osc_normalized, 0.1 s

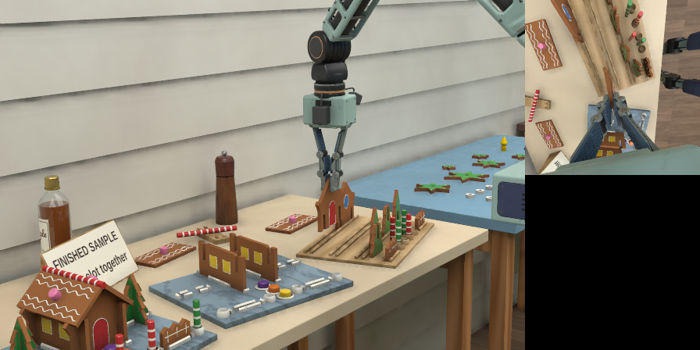R 519 7 163, 0 0 -100, -99 -16 0, 7. Base. Camera -417 1389 549, 61 -76 -22, -78 -62 -3

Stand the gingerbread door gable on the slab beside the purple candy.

[0.003, 0.139, 0.028, -0.001, 0.001, -0.052, 0.91, 0.000, 0.000, 0.000]
